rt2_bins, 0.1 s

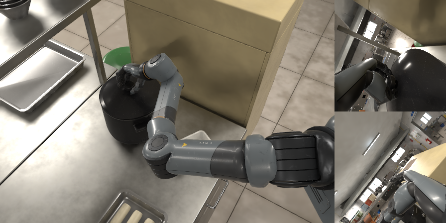R 464 -72 651, -23 97 6, 97 22 7, 96, tips 17 -13 122, 29 106 124, 6 107 125, -18 107 121. L 652 491 240, -4 43 -90, -92 -38 -13, 32, tips 18 -23 123, 26 -73 125, 6 -70 125, -14 -65 121. Camera -169 526 1120, 60 -13 -79, -22 -97 -1

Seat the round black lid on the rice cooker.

0 128 128 128 128 128 128 0 128 128 128 128 128 128 128 128 128 128 128 128 129 129 128 128 128 128 209 128 128 128 128 128 128 128 128 128 128 128 128
